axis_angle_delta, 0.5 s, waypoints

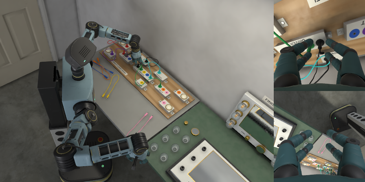R 310 -439 303, 5 12 -99, -92 40 0, 31, tips 19 -24 131, 19 24 131, -19 24 131, -19 -24 131. L 463 407 96, 13 2 -99, -21 98 0, 26, tips 19 21 131, 19 -21 131, -19 -27 131, -19 22 131. Base. Camera 137 -934 1500, 16 60 -79, 98 -17 7

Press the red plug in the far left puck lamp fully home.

right position: 0.0 0.0 0.0; rotation: 0.96 -0.27 -0.02 0.1; gripper: 3.1; thumb: 0.0 0.0 0.0; index: 0.0 0.1 0.0; middle: 0.0 0.0 0.0; ring: 0.0 0.0 0.0
left position: 3.6 -3.8 8.9; rotation: 0.00 0.00 1.00 13.6; gripper: 2.6; thumb: 0.0 0.0 0.0; index: 0.0 0.0 0.0; middle: 0.0 0.5 0.0; ring: 0.0 0.0 0.0
base: 0.0 0.0 0.0
